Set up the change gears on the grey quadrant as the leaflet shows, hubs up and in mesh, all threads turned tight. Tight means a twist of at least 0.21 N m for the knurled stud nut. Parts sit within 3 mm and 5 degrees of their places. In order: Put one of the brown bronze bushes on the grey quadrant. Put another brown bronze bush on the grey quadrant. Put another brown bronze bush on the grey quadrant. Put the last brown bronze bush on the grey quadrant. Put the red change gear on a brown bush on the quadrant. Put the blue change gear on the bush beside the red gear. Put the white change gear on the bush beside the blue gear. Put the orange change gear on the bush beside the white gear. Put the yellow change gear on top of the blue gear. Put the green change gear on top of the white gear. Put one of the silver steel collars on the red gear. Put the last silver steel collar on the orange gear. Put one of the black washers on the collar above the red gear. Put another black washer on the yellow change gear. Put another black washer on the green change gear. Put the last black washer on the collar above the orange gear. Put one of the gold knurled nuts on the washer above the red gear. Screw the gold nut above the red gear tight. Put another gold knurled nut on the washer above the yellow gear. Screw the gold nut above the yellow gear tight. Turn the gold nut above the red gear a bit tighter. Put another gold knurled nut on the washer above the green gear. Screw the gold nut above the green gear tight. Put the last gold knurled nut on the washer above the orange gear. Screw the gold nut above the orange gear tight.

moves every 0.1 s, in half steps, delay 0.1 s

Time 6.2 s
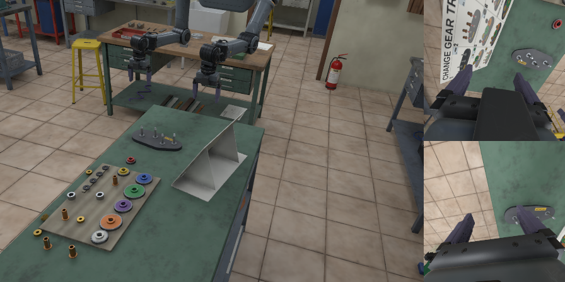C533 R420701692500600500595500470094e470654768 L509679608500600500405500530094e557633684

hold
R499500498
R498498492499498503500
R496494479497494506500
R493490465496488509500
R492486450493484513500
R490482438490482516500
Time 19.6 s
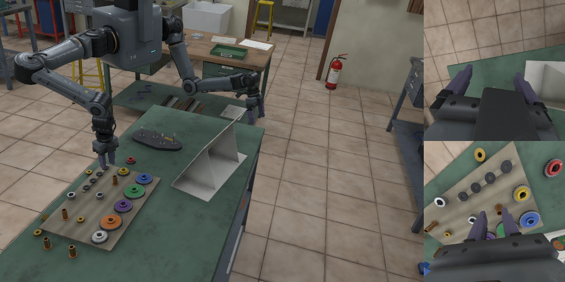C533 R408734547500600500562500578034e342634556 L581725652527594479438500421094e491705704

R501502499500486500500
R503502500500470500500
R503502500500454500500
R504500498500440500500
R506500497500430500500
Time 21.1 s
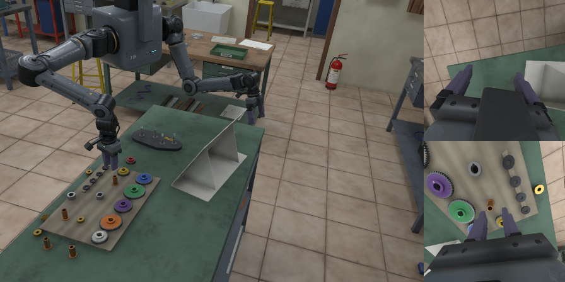C533 R412736546500600501414500551034e346635555 L581725652527594479438500421094e491705704

R507502498499424499500
R506502500500426500500
R507502498500426500500
R507502498500426500500
R507504498500426500500
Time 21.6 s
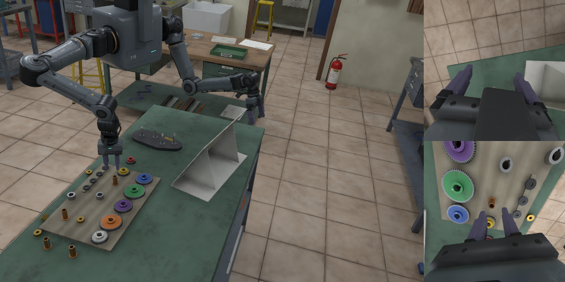C533 R414736546500600500402500481034e348635554 L581725652527594479438500421094e491705704

R504506498500426500500e507494495
R504510498500428500500
R504528498500442500500
R503550500500460500500
R501560501500480500500
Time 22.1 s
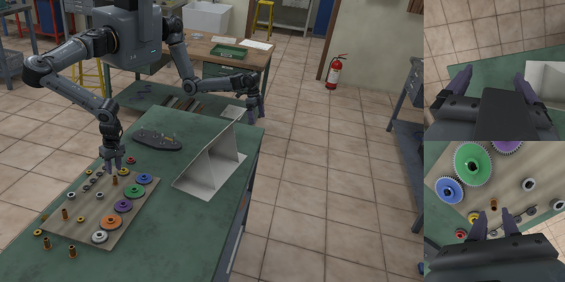C533 R415741545500600500432500427034e351635552 L581725652527594479438500421094e491705704

R500558500
R499544499499500499500
R500526500499500499466
R500512500
hold
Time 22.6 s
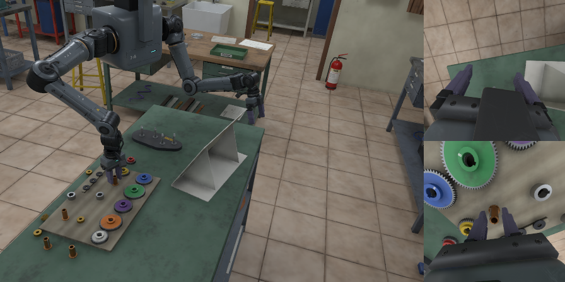C533 R415753545500600500436500423034e356639551 L581725652527594479438500421094e491705704

hold
hold
hold
hold
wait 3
R500476500
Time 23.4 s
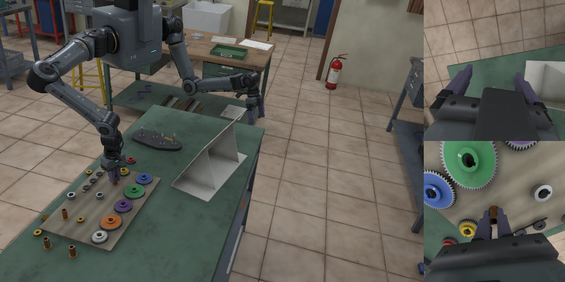C533 R415753545500600500436500423016e356639551 L581725652527594479438500421094e491705704

R500448500
R503422503
R509408514501504501500
R529426545501512501500
R554456578500518500500e542488484
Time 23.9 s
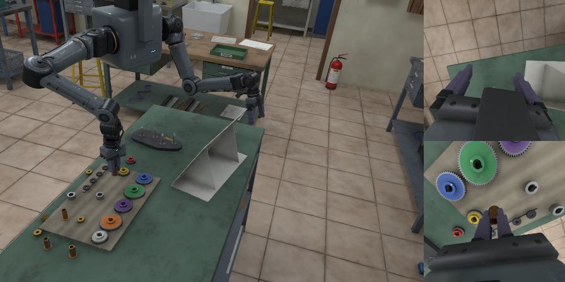C533 R416737547500600500435500424016e351635553 L581725652527594479438500421094e491705704

R567482598500522500500e572494476
R570494601501524501500e592502475
R569500603501524501500e601506478
R569500603500524500500e613508486
R569500605501524499500e620510495
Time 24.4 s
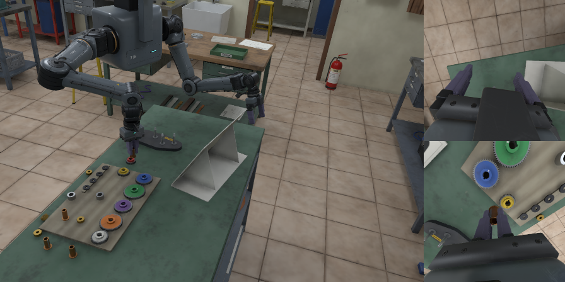C533 R433731572500600500421500439016e370635547 L581725652527594479438500421094e491706704

R570500604501524499500e631498505
R569500603500524500500e643492518
R570498601500524500500e643482529
R569500603500526500500e635490541
R568498601500526500500e625502553
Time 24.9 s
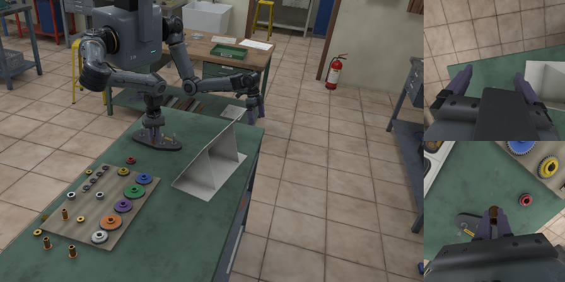C533 R452732601500600500409500459016e408634550 L581725652527594479438500421094e491706704

R563498594501522499500e612488561
R557500583503520500500e597486563
R543502566501516501500
R535502551500512500500
R524508536500508500500
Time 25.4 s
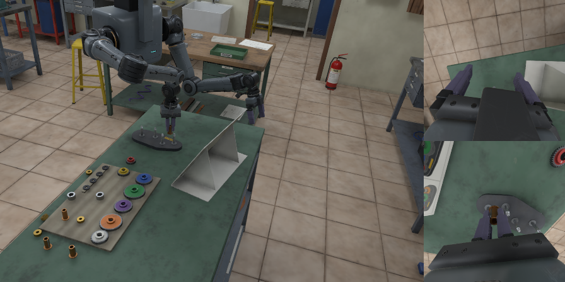C533 R468732625500600500402500478016e437632566 L581725652527594479438500421094e491706704

R517510523500506500500
R509512514
R503510506
R501506501
hold
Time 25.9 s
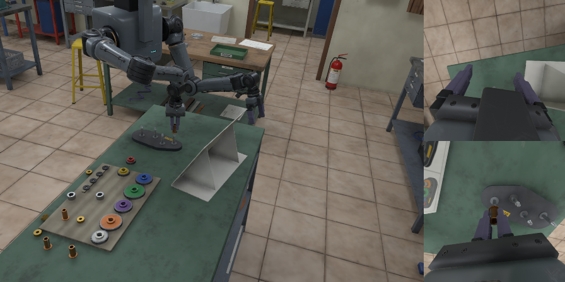C533 R473734631500600500402500483016e442635572 L581725652527594479438500421094e491706704

hold
R499500499
R497502497
R497506497
R499510499
R500510500
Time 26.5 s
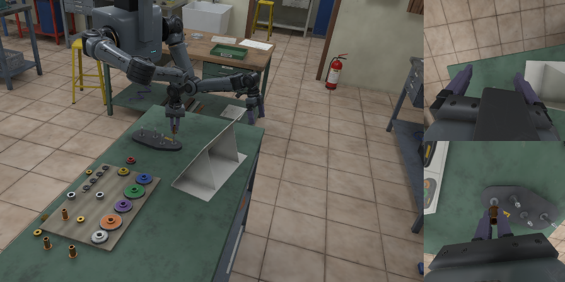C533 R472735631500600500402500483016e442636571 L581725652527594479438500421094e491706704

R500510500
R500510500
R500510500
R500510500
R500512500
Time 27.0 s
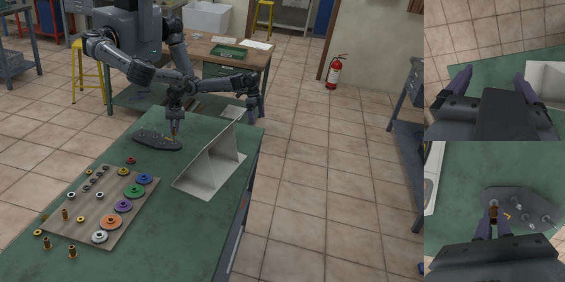C533 R472738631500600500402500483016e442638572 L581725652527594479438500421094e491706704

R500512500
R500510500
R500510500
R500512500
R500512500
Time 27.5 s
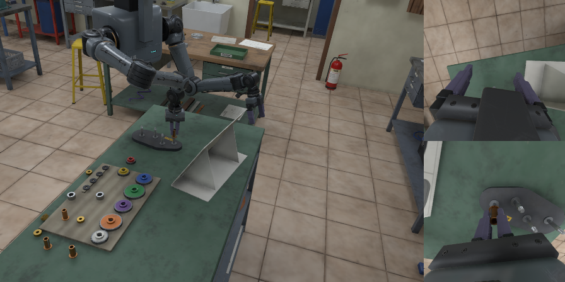C533 R472741631500600500402500483016e442640572 L581725652527594479438500421094e491706704

R500510500
R500510500
R500510500
R500510500
R500510500
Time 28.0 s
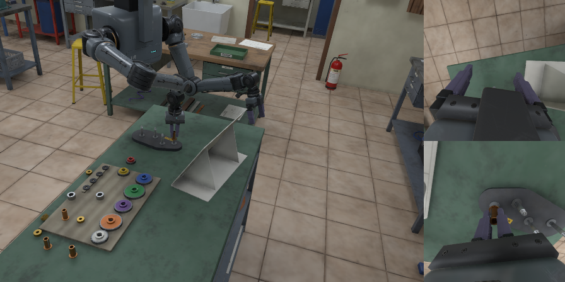C533 R472744631500600500402500483016e443642573 L581725652527594479438500421094e491706704

R500510500
R500512500
R500512500
R500510500
R500510500
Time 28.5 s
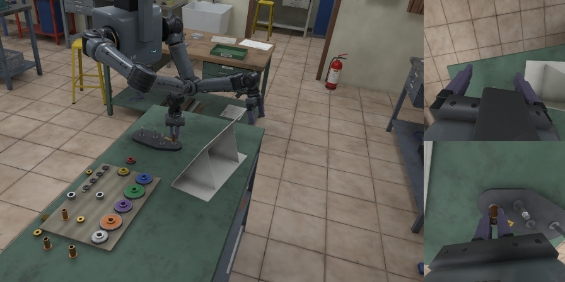C533 R472748631500600500402500483016e443644573 L581725652527594479438500421094e491706704

R499510499
R499510499
R500512500
R500510500
hold
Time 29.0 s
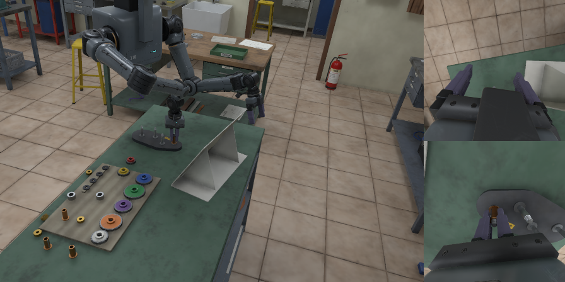C533 R472751631500600500402500483016e443646573 L581725652527594479438500421094e491706704

hold
R500500500
hold
hold
hold
R500500500500500500512
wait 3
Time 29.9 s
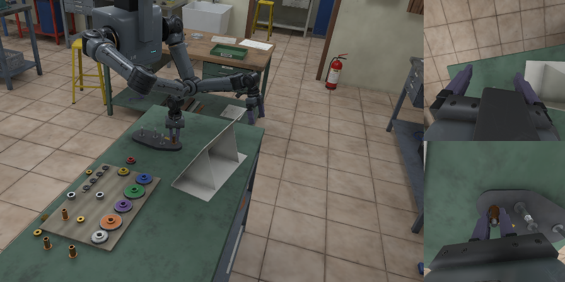C533 R472751631500600500402500483028e443646574 L581725652527594479438500421094e491706704

R500496500
R500478500
R498456496500500500505
R488436481
R472426459
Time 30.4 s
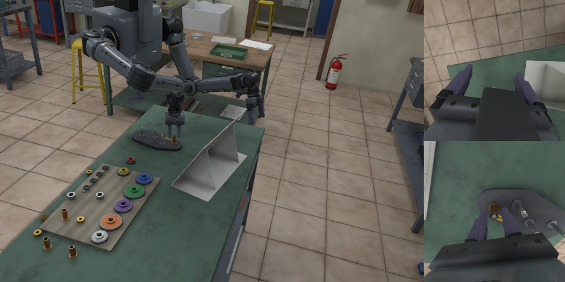C533 R472744630500600500402500483033e442643572 L581725652527594479438500421094e491706704

R452450427
R436484404e403472426
R428500395e389482432
R429500393500500500500e378482438
R430502396e374482448
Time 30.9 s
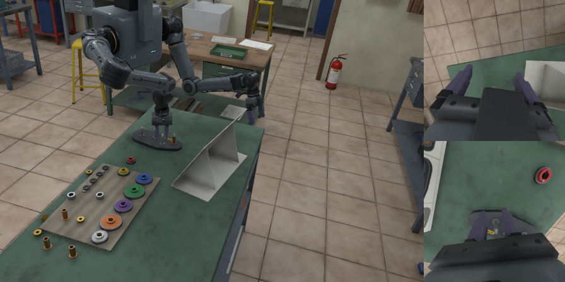C533 R457735607500600500402500483033e421634556 L581725652527594479438500421094e491705704

R428502395
R429500393
R431500395
R430500396
R429500393
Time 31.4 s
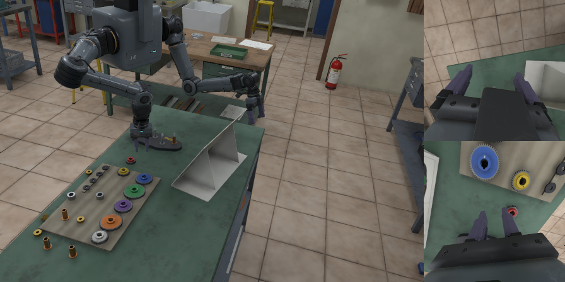C533 R437735577500600500402500483033e384631546 L581725652527594479438500421094e491706704

R429500393
R431500395
R430500396
R429500393
R429500393
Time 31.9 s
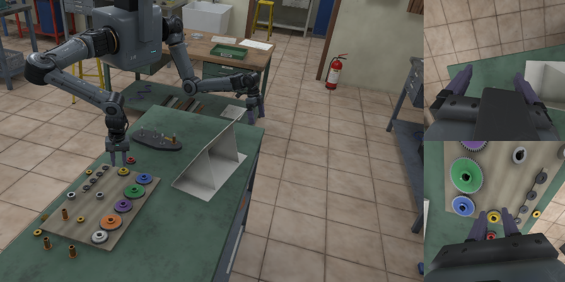C533 R417735548500600501402500483033e354632551 L581725652527594479438500421094e491706704

R431500395
R431502395
R431500395
R431500395
R431500395
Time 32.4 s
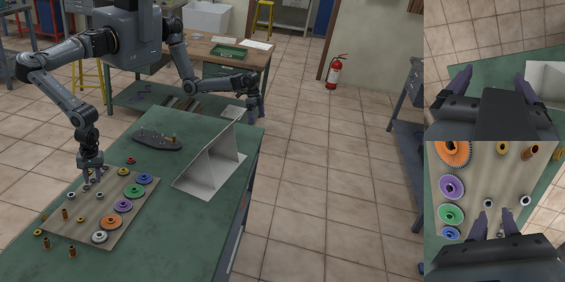C533 R398735518500600501402500483033e344633555 L581725652527594479438500421094e491706704

R435500401
R442500412e528492484
R455506430e533496484
R468512446e530508487
R478522467e525514493
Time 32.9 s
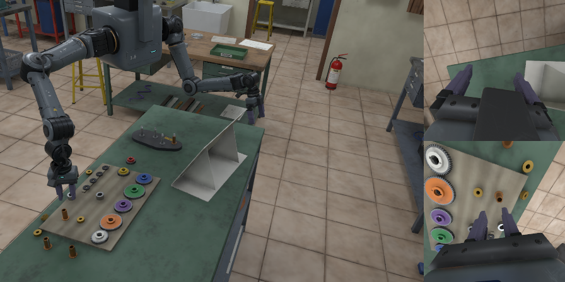C533 R382736494500600501402500483033e350633553 L581725652527594479438500421094e491706704

R489524482e518514495
R495520493
R497514497
hold
R500502500
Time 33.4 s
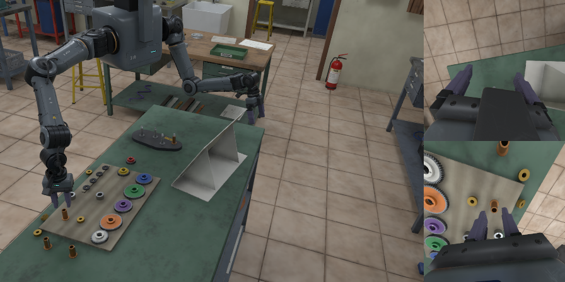C533 R380741491500600500402500483033e355636551 L581725652527594479438500421094e491706704

hold
hold
R500520500
R500538500
R501546501
R501544501
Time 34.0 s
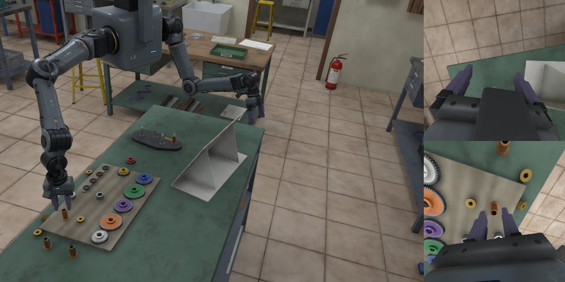C533 R380745491500600500401500483033e357638551 L581725652527594479438500421094e491706704

R499532501
R501518501500500500466
R500508500
hold
hold
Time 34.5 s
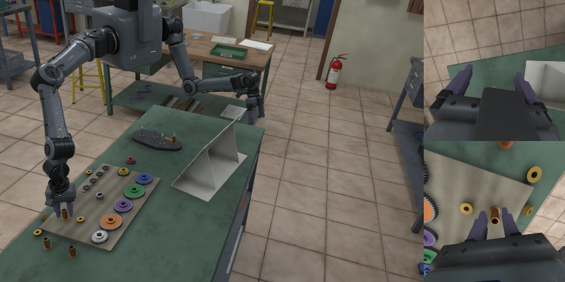C533 R380753491500600500402500483033e360641550 L581725652527594479438500421094e491706704

R500500500
hold
hold
hold
R500476500
R500450500
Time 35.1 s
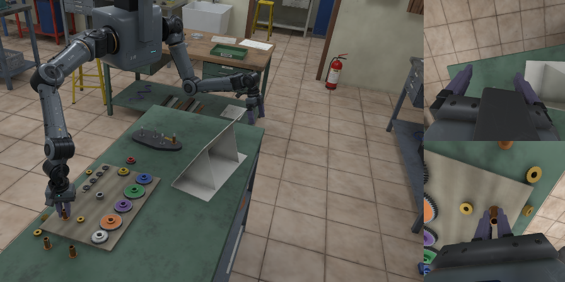C533 R380753491500600500402500483016e360641550 L581725652527594479438500421094e491706704

R501422501
R508406512
R527426548
R547458585
R559482605
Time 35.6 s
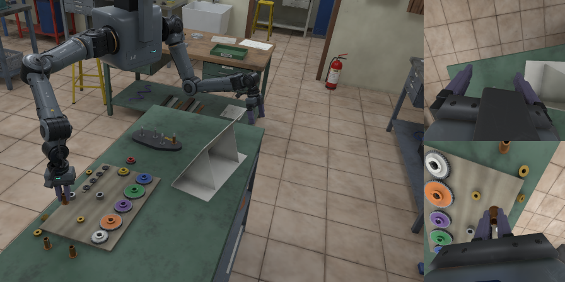C533 R382734496500600500402500483016e348634553 L581725652527594479438500421094e491706704

R562494607
R562500607
R561502609
R561502609
R561500609
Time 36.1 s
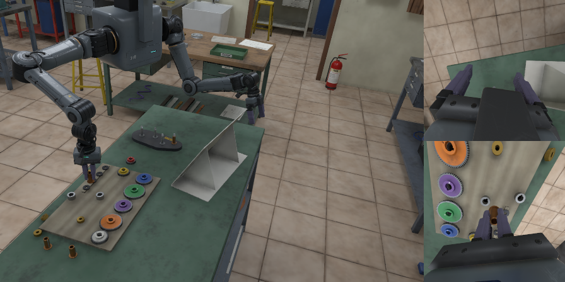C533 R399731525500600500402500483016e340634557 L581725652527594479438500421094e491706704

R562500607e528494484
R562500607e541492478
R562500607e554496473
R561500609e568498472
R561498606e582496472
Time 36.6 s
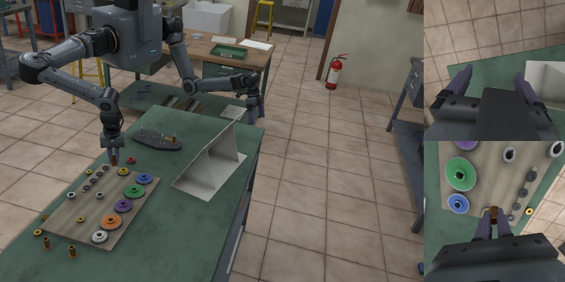C533 R416732555500600500402500483016e349633553 L581726652527594479438500421094e491705704

R562500607
R561502609
R561500609
R561498606e634508497
R561500606e642504507
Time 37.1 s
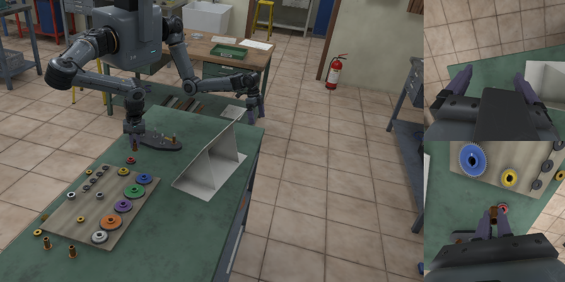C533 R433732585500600500402500483016e378634547 L581725652527594479438500421094e491706704

R562500607e647506522
R561500609e654490539
R555500598e634492548
R548498584e607502551
R538500569e582504547
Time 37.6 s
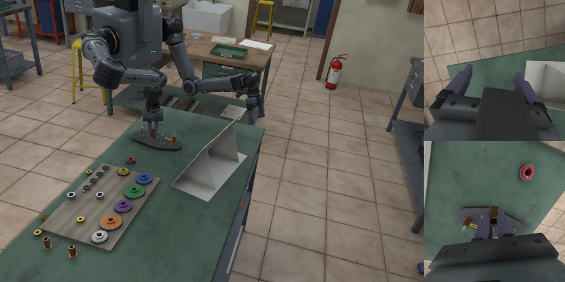C533 R449732614500600500402500483016e419633555 L581725652527594479438500421094e491706704

R530504554e566492543
R522508539e548488533
R515508525e532490524
R509508514e516500512
R505510507
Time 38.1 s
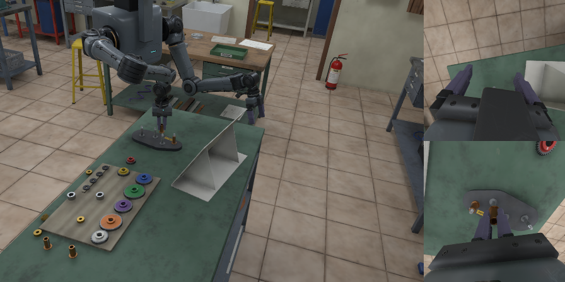C533 R457733628500600500402500483016e436632565 L581725652527594479438500421094e491706704

hold
hold
hold
R500500500
R500504500
R499506499
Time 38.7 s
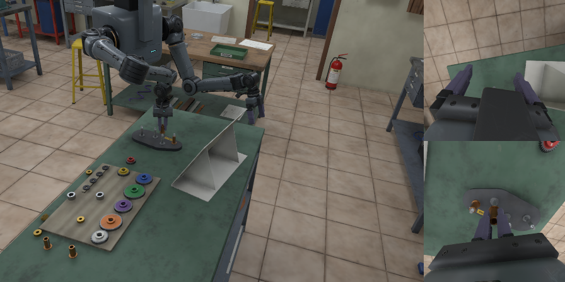C533 R458734629500600500402500483016e437633566 L581725652527594479438500421094e491705704

R499508499
R500510500
R500512500
R500510500
R500510500
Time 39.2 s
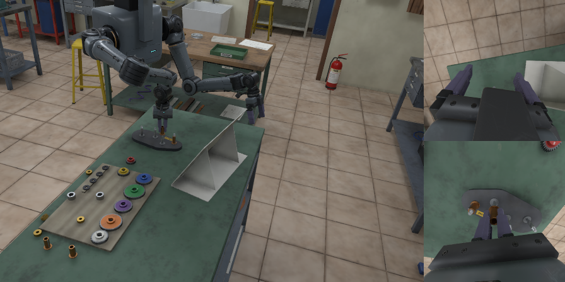C533 R457737629500600500402500483016e437635566 L581725652527594479438500421094e491705704

R500510500
R500512500
R500512500
R500510500
R500510500
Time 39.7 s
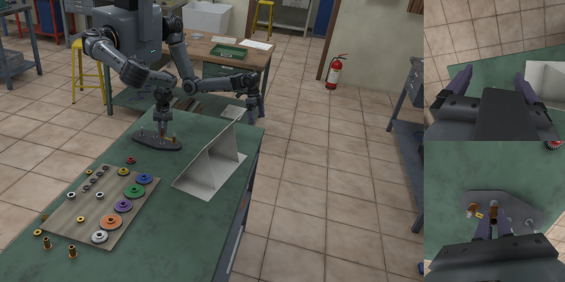C533 R457740629500600500402500483016e437637567 L581725652527594479438500421094e491705704

R500510500
R500512500
R500512500
R500510500
R499510499
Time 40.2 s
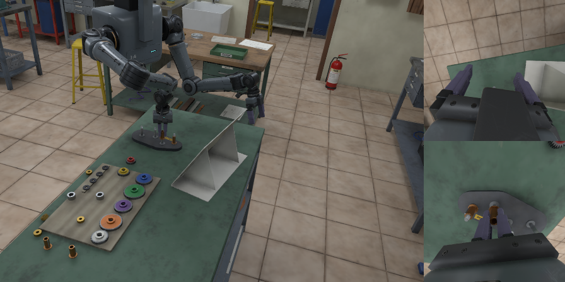C533 R458743629500600500402500483016e437640567 L581725652527594479438500421094e491705704

R499510499
R500510500
R500512500
R500512500
R500510500
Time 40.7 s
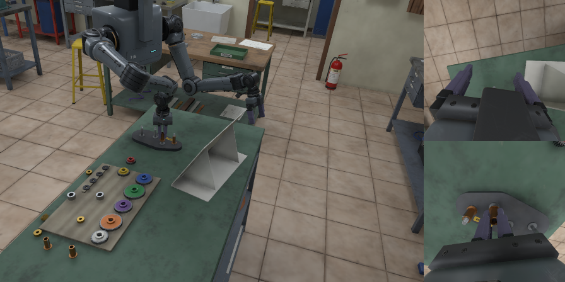C533 R457746629500600500402500483016e437642567 L581725652527594479438500421094e491705704

R500510500
R500510500
R500510500
R500510500
R499512499
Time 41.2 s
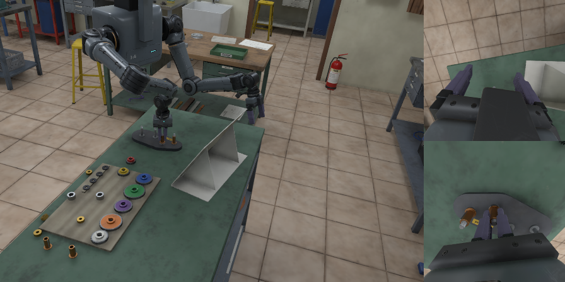C533 R458749629500600500402500483016e437644568 L581725652527594479438500421094e491705704

hold
R500500500
hold
hold
hold
hold
hold
R500500500500500500512
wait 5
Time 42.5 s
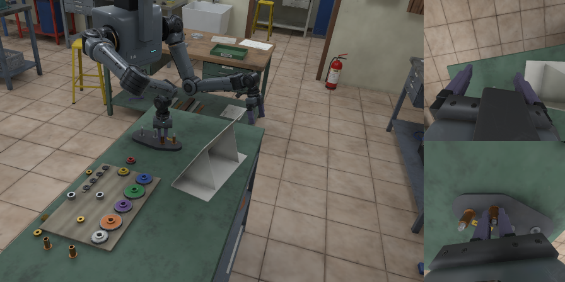C533 R457751629500600500402500483028e437645568 L581725652527594479438500421094e491705704

hold
R500482500
R499458499500500500505
R486436485499502499500
R467424468497504500500
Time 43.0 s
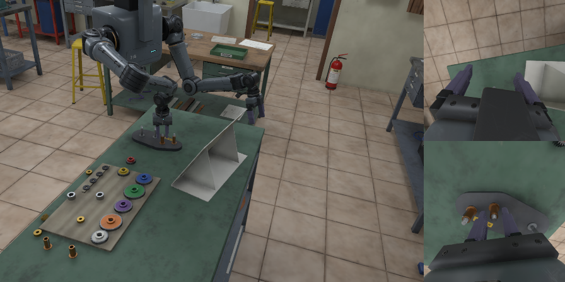C533 R457744628500600500401500483033e436642567 L581725652527594479438500421094e491705704

R440444444497506503500
R420478422496506502500e409470440
R406496410496508502500e384478438
R405500409496508502500
R406500410496508502500
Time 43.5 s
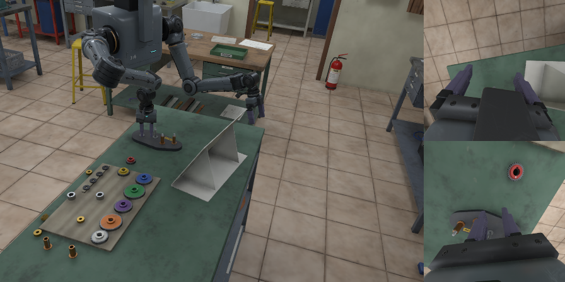C533 R437735609499600497401499489033e416632553 L581725652527594479438500421094e491706704

R406500410494508503500
R405500411494508503500
R406500410494508500500e311496513
R408500411494508500500
R411502414494508500500
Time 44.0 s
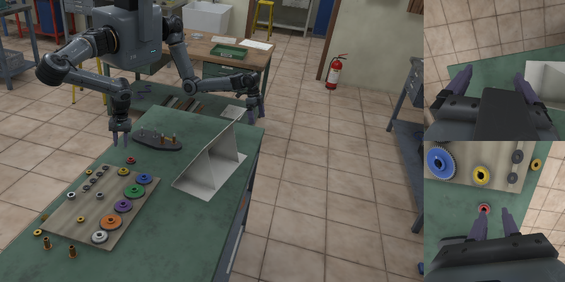C533 R411734584498600493400498497033e367630548 L581725652527594479438500421094e491705704

R411502417496508502500
R408502414496508502500e357526589
R405500409494508500500e384508592
R403498407493508502500e411500584
R405498409493508502500
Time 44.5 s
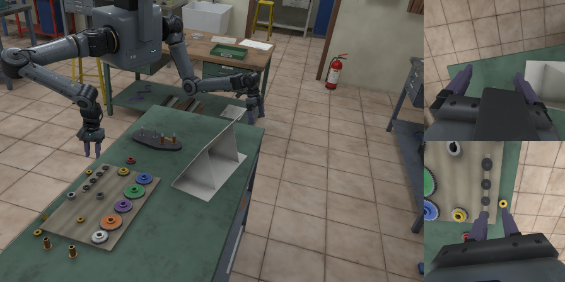C533 R386735560497599489400497505033e324635569 L581725652527594479438500421094e491705704

R408500408494508500500
R406500410494508500500e460502553
R409500410494508500500e474504538
R409500410494508500500e480502528
R409498410493508499500e491500516
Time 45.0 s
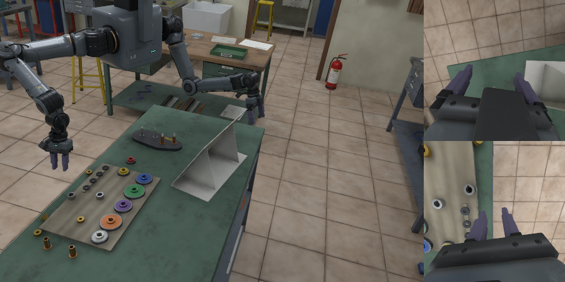C533 R360735534496599485401497512033e311635585 L581725652527594479438500421094e491705704

R408498411494508500500e496498504
R406500410494508500500e505498491
R407500408494508500500e509500487
R409498410493508502500e517500475
R413500414493508502500e522500469
